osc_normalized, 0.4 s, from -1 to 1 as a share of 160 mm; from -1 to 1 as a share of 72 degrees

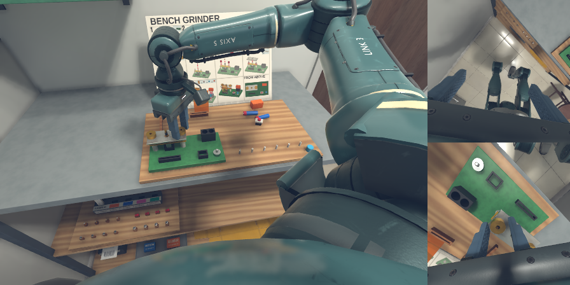R 443 -234 93, -1 0 -100, -42 91 0, 33. L 376 179 340, 0 0 -100, 0 -100 0, 110. Base. Head -40 46. Camera 91 -52 441, 53 -45 -72, -65 -76 0

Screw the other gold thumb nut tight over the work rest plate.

[-0.001, -0.003, 0.000, 0.004, -0.002, 0.655, 0.39, 0.000, 0.000, 0.000, 0.000, 0.000, 0.000, -1.00, 0.000, 0.000, 0.000, 0.000, 0.000]
